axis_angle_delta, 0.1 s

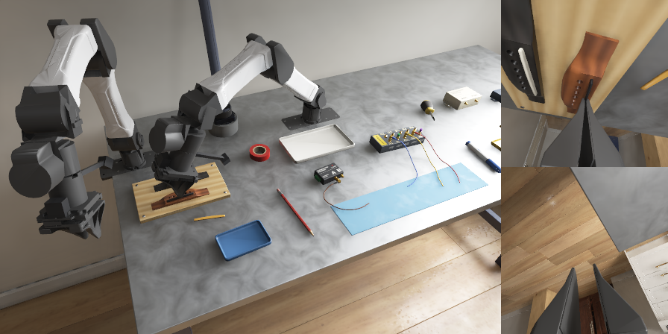R 408 -401 143, 36 -9 -93, 34 94 4, 22. L 271 -205 38, 0 -49 -87, 100 3 -2, 2. Camera 903 -265 699, -68 27 -68, 38 93 0

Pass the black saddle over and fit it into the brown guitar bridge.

right position: 0.0 0.0 0.0; gripper: 2.2
left position: 0.0 0.2 0.0; rotation: -0.96 -0.26 -0.05 4.4; gripper: 0.0
